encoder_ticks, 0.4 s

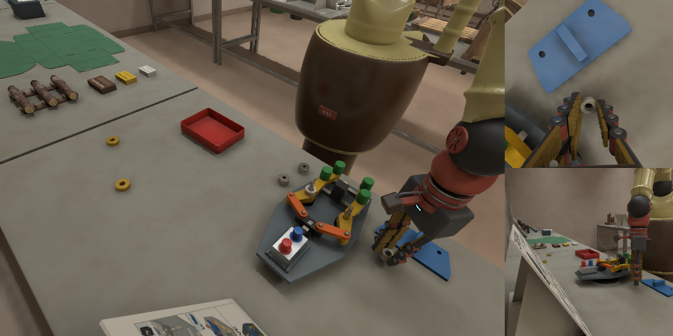R joints -32 34 37 81 0 28 -108, 528 313 38, 0 0 -100, 65 76 0, 22. Torso joints 273. Base. Camera 927 226 504, -60 -39 -70, -61 79 8
1683,2435,2467,2969,2051,2365,823,22,273,0,0,2048

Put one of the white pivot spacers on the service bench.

1684,2442,2469,2965,2052,2360,821,11,273,0,0,2048
